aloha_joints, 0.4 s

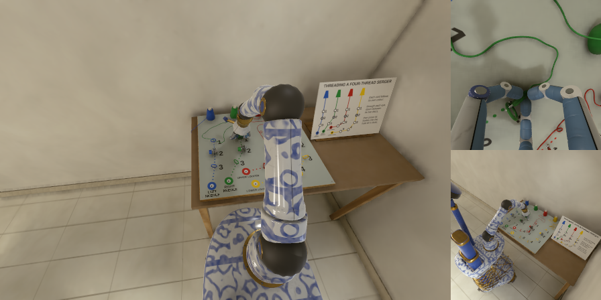R joints 5 41 6 95 -7 25 64, 643 -7 786, 33 1 -94, 47 -87 16, 10, tips 0 -14 132, 10 6 131, -11 7 132. Torso joints 438. Base. Head -6 51. Camera 15 143 1457, 62 -7 -78, -11 -99 0
[0.093, 0.715, 0.102, 1.657, -0.116, 0.434, 1.118, 0.07, 0.000, -0.014, 0.132, 0.010, 0.006, 0.131, -0.011, 0.007, 0.132, 0.438, 0.000, 0.000, 0.000, -0.113, 0.897]

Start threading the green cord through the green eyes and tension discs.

[0.095, 0.718, 0.102, 1.657, -0.115, 0.431, 1.116, 0.05, 0.000, -0.013, 0.131, 0.011, 0.006, 0.131, -0.010, 0.005, 0.131, 0.438, 0.000, 0.000, 0.000, -0.111, 0.897]
